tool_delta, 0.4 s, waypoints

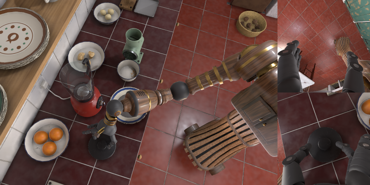R -121 1105 212, -29 83 -48, -85 1 53, 67, tips 0 -43 144, 23 100 132, 0 41 146, -23 103 129. L 633 665 -400, 0 100 0, -48 0 88, 126, tips 0 76 145, 23 -74 147, 0 -74 147, -23 -74 147. Camera 1195, 5 91 40, 100 -6 0

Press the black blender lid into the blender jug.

R502502503499500500501t500501500i500503497m500500500r500500500 L499501500
